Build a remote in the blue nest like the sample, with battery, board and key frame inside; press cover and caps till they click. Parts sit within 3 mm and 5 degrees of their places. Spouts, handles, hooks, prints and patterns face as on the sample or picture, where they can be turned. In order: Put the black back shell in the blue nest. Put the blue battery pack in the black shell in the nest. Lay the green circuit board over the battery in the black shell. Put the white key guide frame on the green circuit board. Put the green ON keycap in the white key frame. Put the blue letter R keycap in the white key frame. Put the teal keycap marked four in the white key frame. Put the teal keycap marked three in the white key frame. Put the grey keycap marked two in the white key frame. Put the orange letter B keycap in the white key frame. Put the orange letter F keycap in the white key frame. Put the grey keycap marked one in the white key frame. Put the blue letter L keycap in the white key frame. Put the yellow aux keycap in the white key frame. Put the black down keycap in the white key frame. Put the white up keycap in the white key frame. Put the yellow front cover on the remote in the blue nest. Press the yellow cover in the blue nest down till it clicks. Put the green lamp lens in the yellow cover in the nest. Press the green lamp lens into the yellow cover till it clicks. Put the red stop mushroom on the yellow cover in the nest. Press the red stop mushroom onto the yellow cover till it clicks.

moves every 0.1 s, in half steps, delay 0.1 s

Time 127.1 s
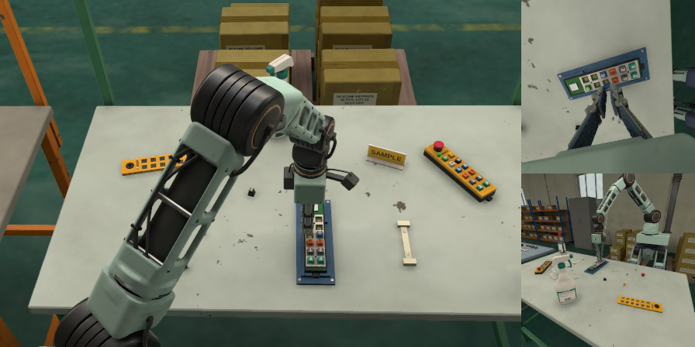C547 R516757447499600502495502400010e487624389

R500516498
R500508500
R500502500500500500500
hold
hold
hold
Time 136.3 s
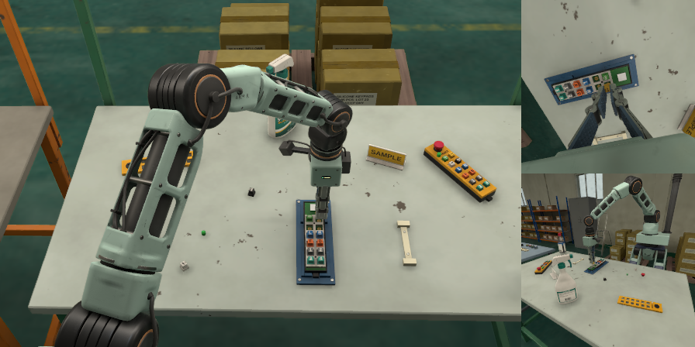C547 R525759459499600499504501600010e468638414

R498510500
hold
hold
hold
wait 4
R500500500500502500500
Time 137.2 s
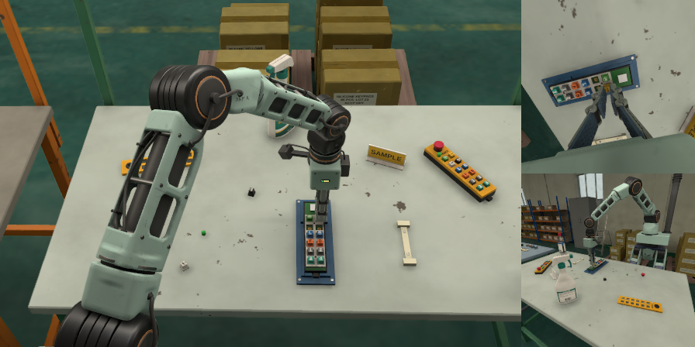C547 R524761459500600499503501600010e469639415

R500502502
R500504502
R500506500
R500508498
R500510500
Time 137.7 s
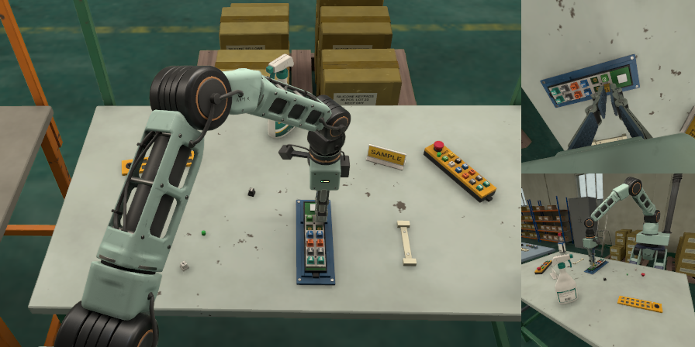C547 R524762459500600499504501600010e469639415

R500508500
R500504500500500500505
hold
hold
hold
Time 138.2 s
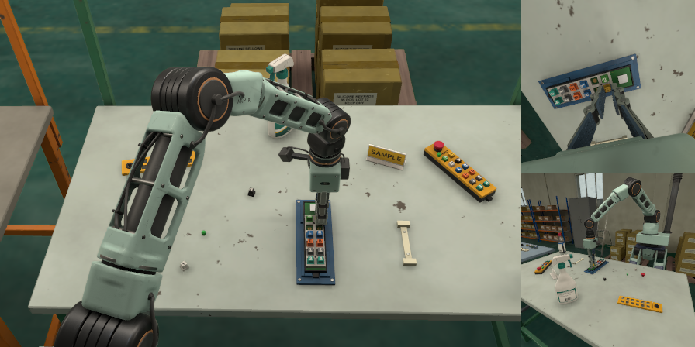C547 R524763459500600499504501600016e469640415

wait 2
R500480500
R495462505500500500513
R471458520500504502500
R447468536501510504500
R430482547503514506500
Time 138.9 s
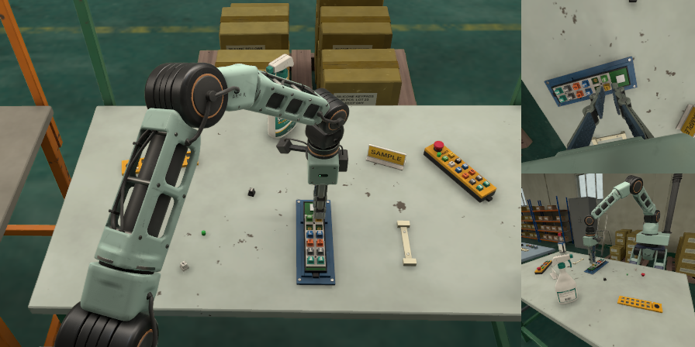C547 R522757460499600500505501600023e467637414

R426492549503516508500
R426498549501516510500
R422502550501516510500
R422502550501516510500
R428504547501514508500
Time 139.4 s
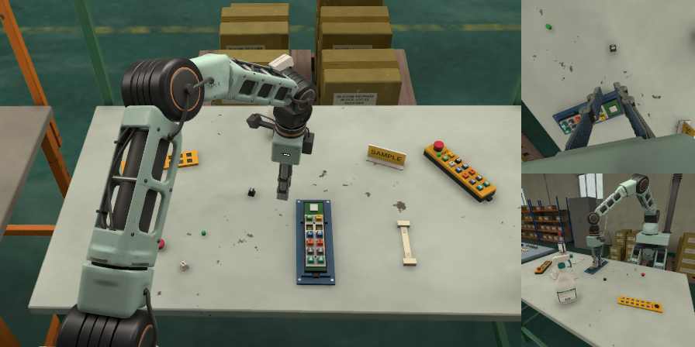C547 R504754472493600502518500598029e458637417

R434518546501514508500
R443532539503512508500
R465536523503508506500
R487532508
R496522503
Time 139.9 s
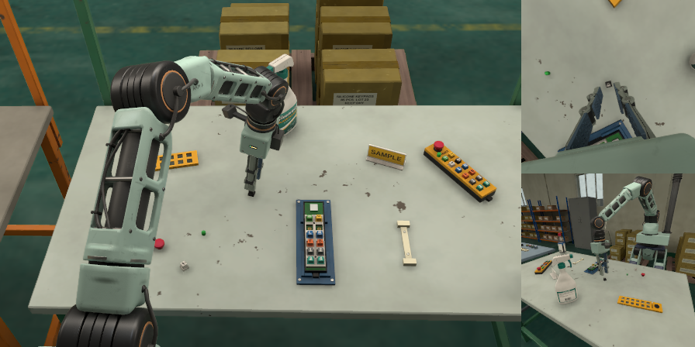C547 R486760484486599504531500595029e453642421

R498512502
hold
hold
hold
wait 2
R502512498500502500500
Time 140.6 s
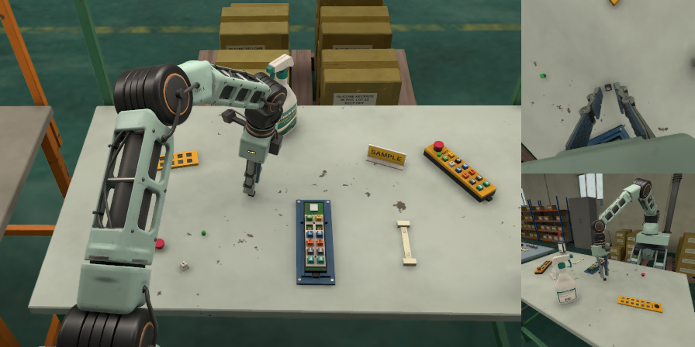C547 R485763485486599505531500595029e454644422

R502522498
R502524498
R500518500
R500512500
hold
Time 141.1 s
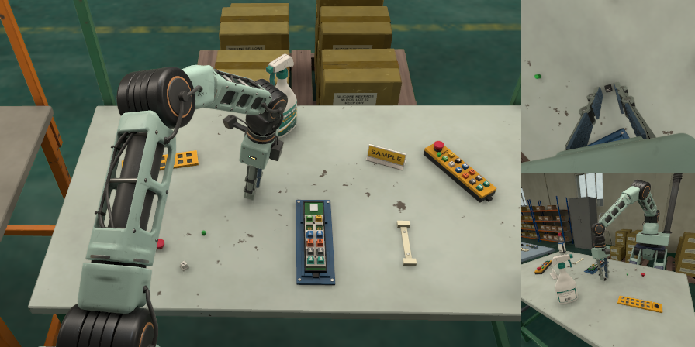C547 R486767484486599505532500595029e454647423

hold
R500500500500500500480
hold
hold
hold
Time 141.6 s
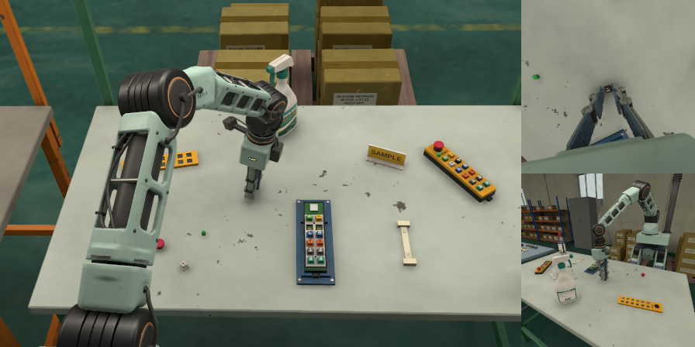C547 R486768484486599505532500595016e454647423

hold
hold
R500500500500500500497
hold
hold
hold
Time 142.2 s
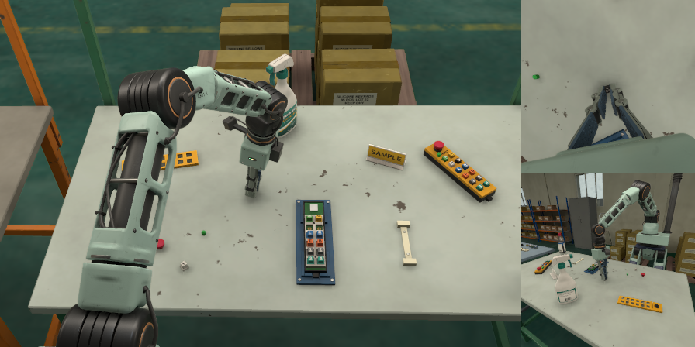C547 R486768484486599505532500595011e454647423

hold
R500480500
R502460500500494500500e491482493
R509444493500474498500
R516442486499454496500
R529450478501442494500
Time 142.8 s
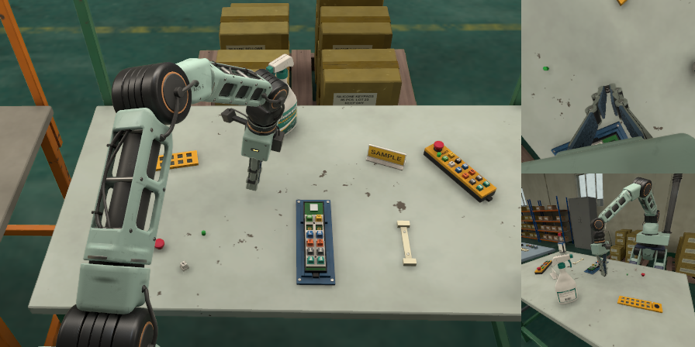C547 R487759483486599503520500598010e453643421

R538466470501436494500
R543484463499434496500
R549492461499434496500
R549498459497434496500
R549500461497434496500
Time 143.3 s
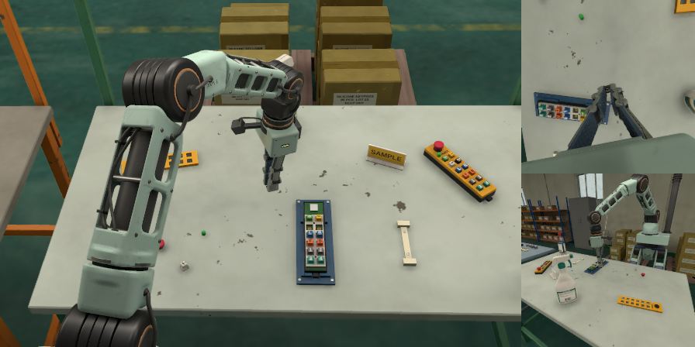C547 R497753475491600498465499594010e459637416

R549500461498434498500
R549500461496434501500
R549500461494434501500
R547502461496436501500
R549502461496434501500
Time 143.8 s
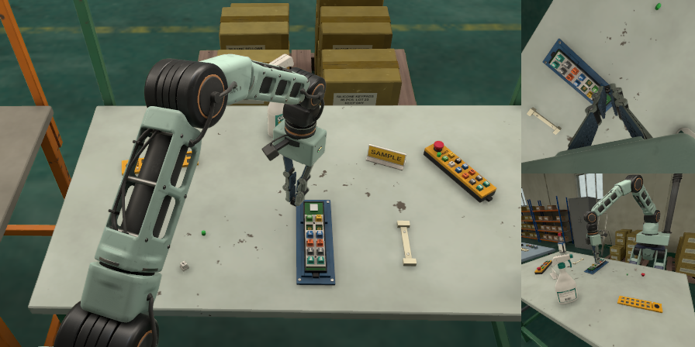C547 R511753463496599490414502550010e468635413

R549506461494436503500
R543518463494448503500
R536530469496462501500
R520532483498480500500
R507526495
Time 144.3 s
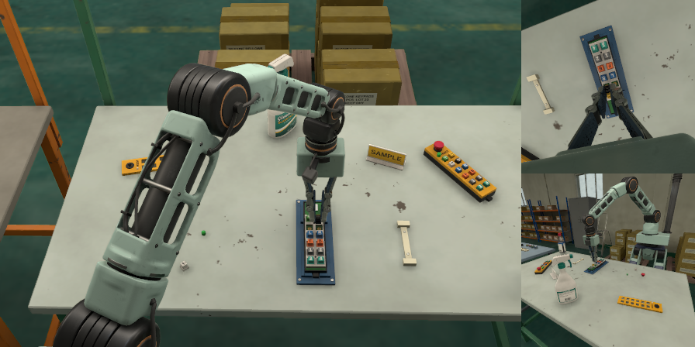C547 R522757454500599485400500505010e476636409

R502516500500498500500
R500508500500500500500
hold
hold
hold
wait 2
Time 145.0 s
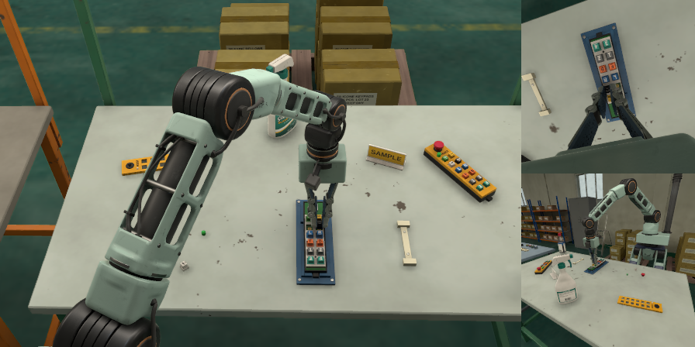C547 R523760454500599485400500504010e477638410

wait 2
R500502502
R499504504
R498506502
R500506502
R500508500
R500508500
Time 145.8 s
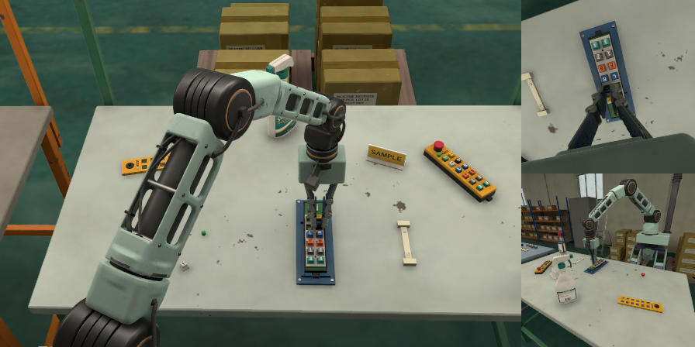C547 R523762454500599485400500504010e478639411

R500510500
R500508500500498500505
hold
hold
hold
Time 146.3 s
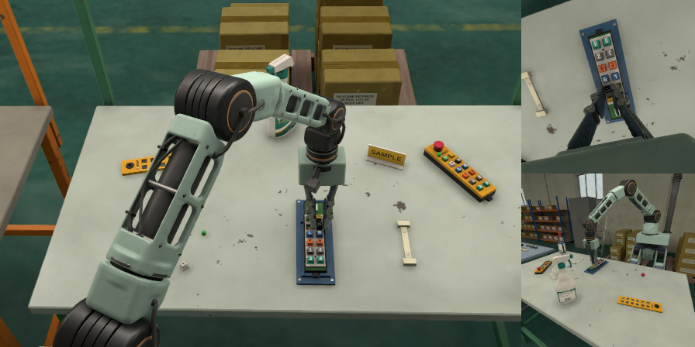C547 R523763454500599485400500503015e478640411

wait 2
R500482500
R496462499500500500513
R475448494502496500500
R449448485502490502500
R424464481503482504500
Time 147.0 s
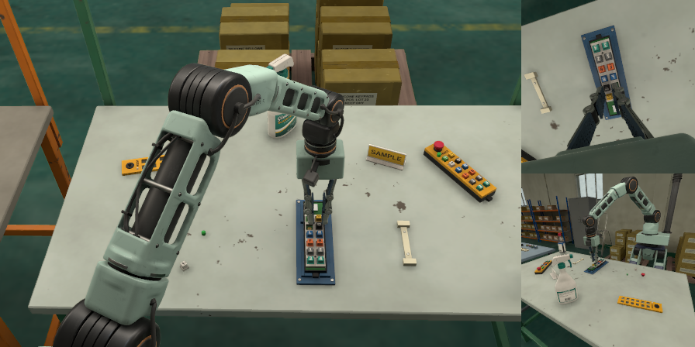C547 R521756453500599485400500502021e475635409

R407484475505476503500
R405498473505474503500
R403500474505474503500
R403500474505474503500
R401500472505474503500
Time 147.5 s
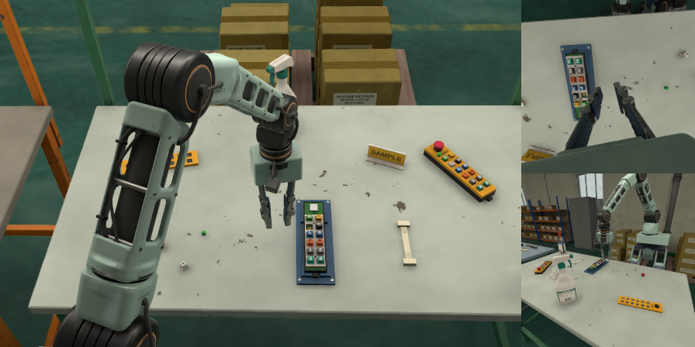C547 R497751447500600490402498481029e464620400

R401500472505474503500
R403500474505476503500
R403500474505476503500
R403500474504474501500
R405504473504474501500
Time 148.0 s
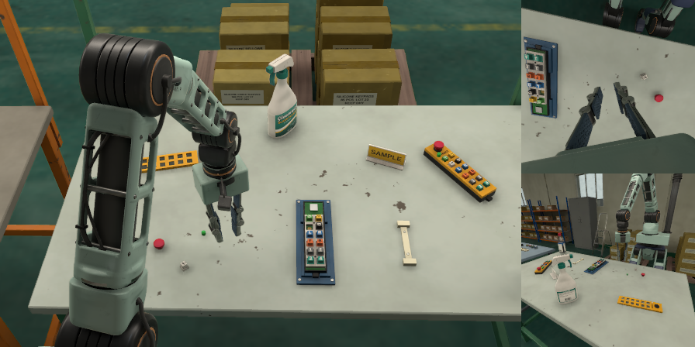C547 R470751439500600495409498458029e454611392

R407512475504474501500
R426532480504480501500
R445550486502486502500
R471550492500492502500
R490536497500496502500
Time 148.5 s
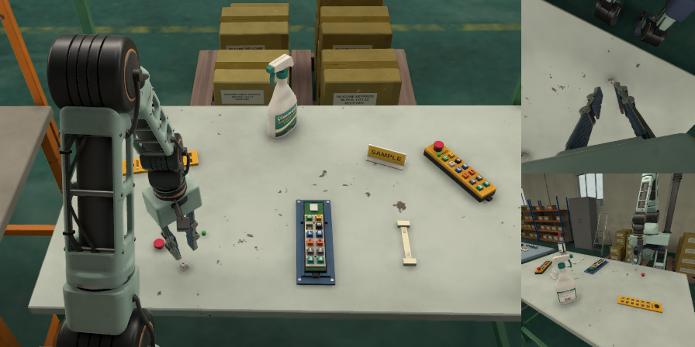C547 R449758433501600499420500440029e446610392

R500522500
R502512500
R500504500
hold
hold
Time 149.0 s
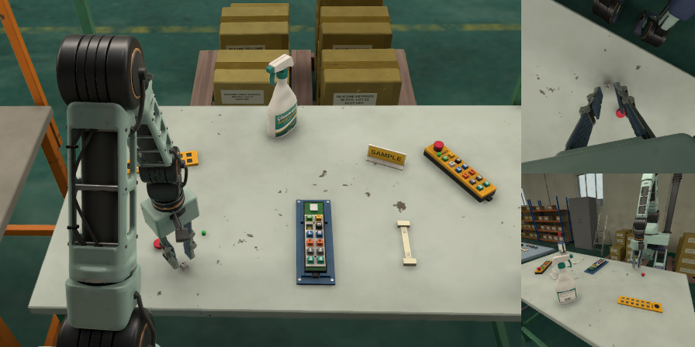C547 R447764433500600499421500439029e446613397

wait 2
R500508500500498500500
R500514500
R500516500
R500512502
R500508500
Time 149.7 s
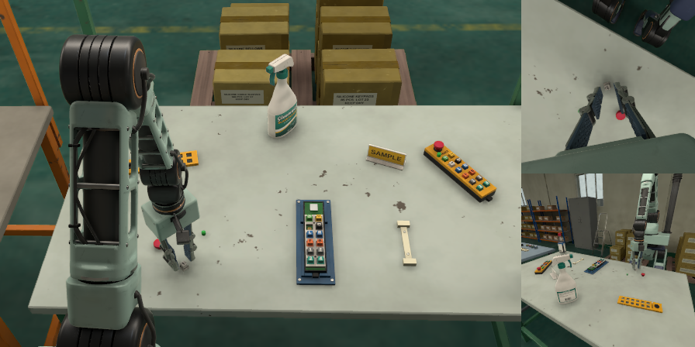C547 R447766433500600499421499438029e446615399

R500504500
hold
hold
R500500500500500500480
hold
hold
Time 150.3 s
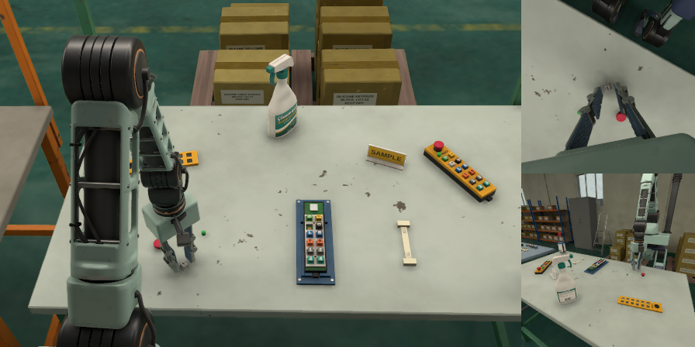C547 R447767433500600499421500438029e446616400

hold
hold
hold
R500500500500500500497
hold
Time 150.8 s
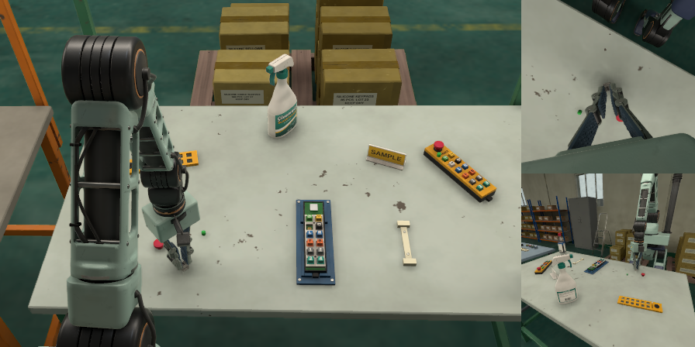C547 R447767433500600499421499438011e446616400

hold
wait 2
R500482500
R502460500500504500500
R508438501500520500500e489464451
R519428505500538500500
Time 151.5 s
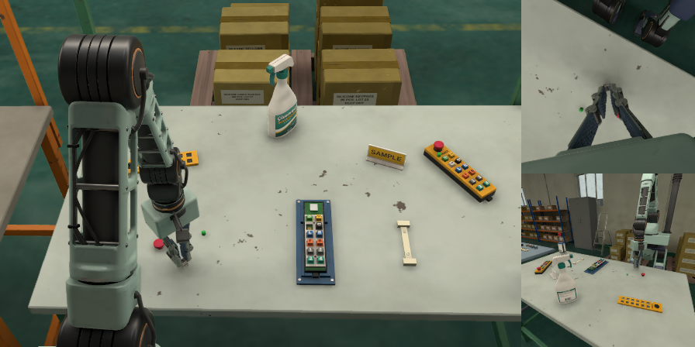C547 R447764433500600499421499438011e446613396

R538440511500554500500
R559456518498564500500
R570478520498566500500
R574494522500566500500
R576500519500566498500
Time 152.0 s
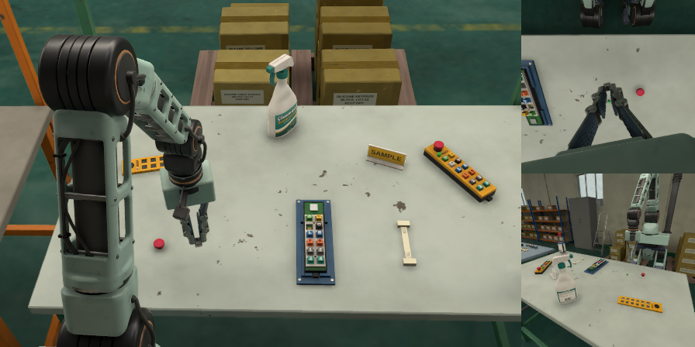C547 R459749437499600499401499484011e446607387

R576500521500566498500
R578500521500566500500
R576502521500564500500
R576502521500566498500
R574500522500566498500
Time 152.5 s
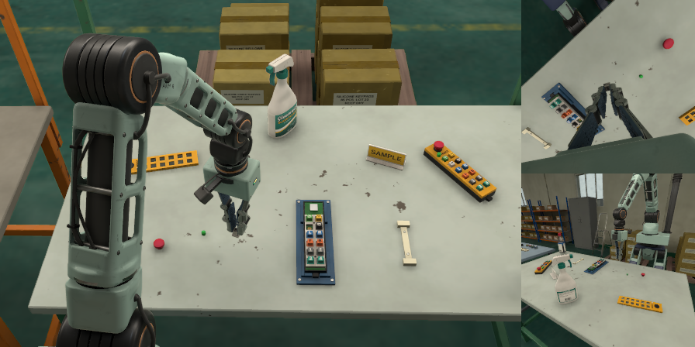C547 R480749442499600499411500546011e451612394

R576500521500566498500
R576500519500564498500
R576500521500566498500
R576500521500566498500
R576506521500564500500
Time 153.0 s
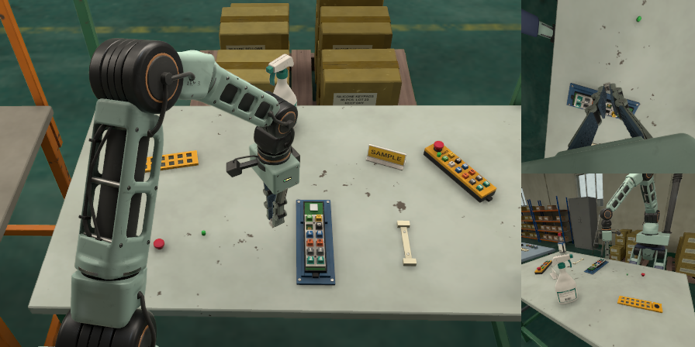C547 R499749448500600498450501586011e456620402

R576514521502562498500
R561530517502548498500
R542544510500530498500
R523542505500514500500
R506528501
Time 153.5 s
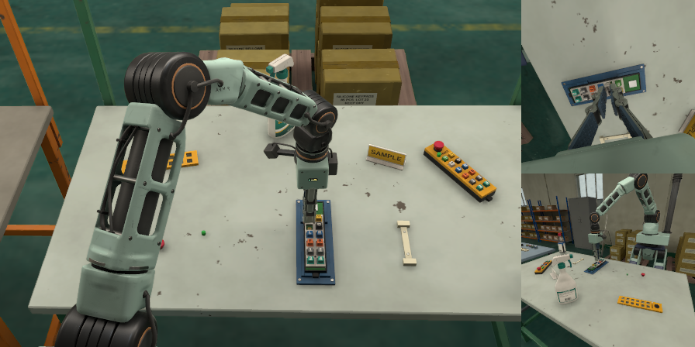C547 R517754453499600498500502600011e463632412

R498514500
R498508500
hold
hold
hold
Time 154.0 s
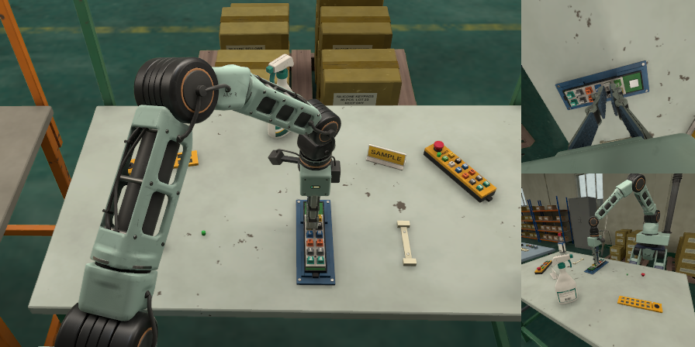C547 R519760453499600498504502600011e464634413

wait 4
R500502502500500498500
hold
R498504500
R500506500
R500506500
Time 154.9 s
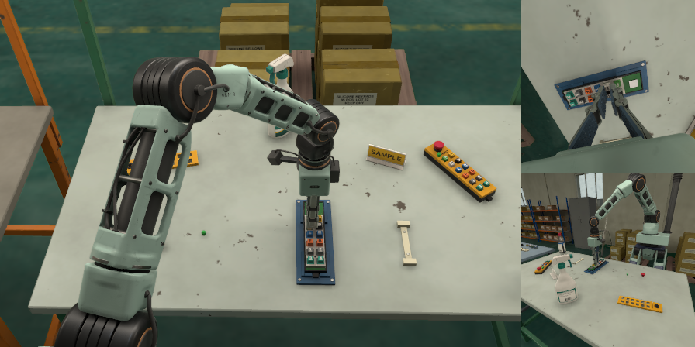C547 R519760453500600498504502600011e464634413

R500504500502500500500
hold
hold
hold
hold
R500500500500500500504
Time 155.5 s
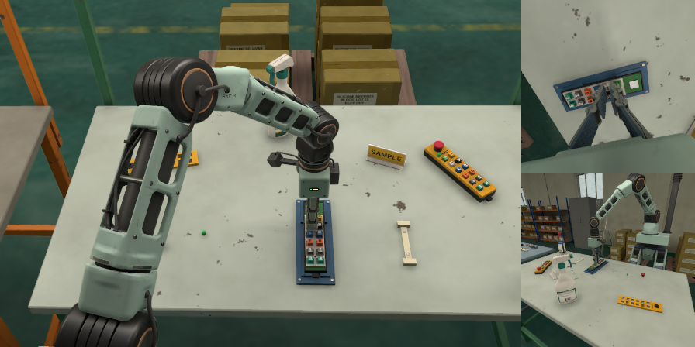C547 R519761453500600499504501600011e464634413

hold
hold
hold
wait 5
R500480500
R494460503500496500540
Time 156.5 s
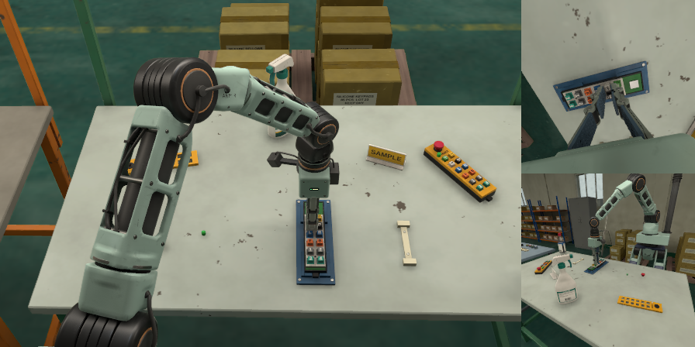C547 R519761453500600499504501600015e464634413

R474450516500482500540
R450456532498466500540
R435472542498448500540
R428488545500434500529
R430498545500428500500e476498503
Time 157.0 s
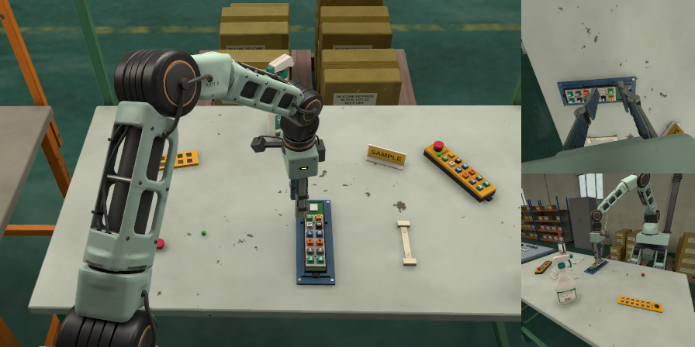C547 R509750459501600499479501598050e458628410

R432500544498428502500e479502505
R430502545498428502500
R430502545500428502500
R430500545502428502500
R431500542500428500500
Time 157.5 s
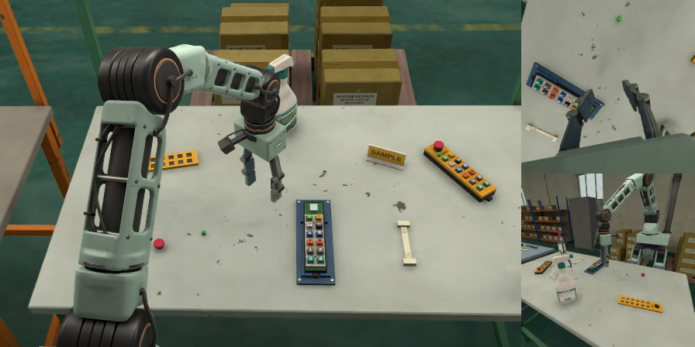C547 R490750472500600499422501562065e453629411

R432500544500428500500
R432500544500430502500
R430500545500428502500
R429500543500426500500
R429500543500426500500
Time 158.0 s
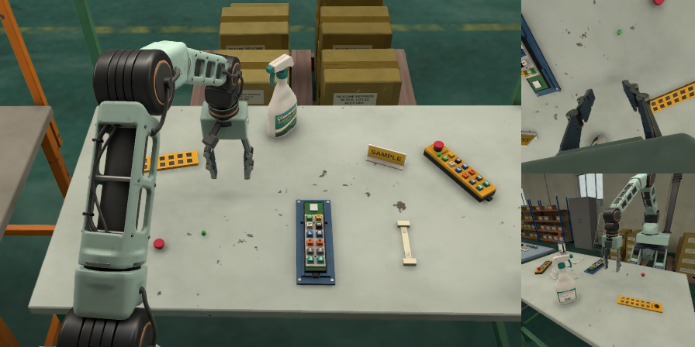C547 R472750483500600499400500499065e450631414

R430500545500428502500
R432500544500430502500
R432502544500428500500
R430500545502426500500
R432500544502428502500
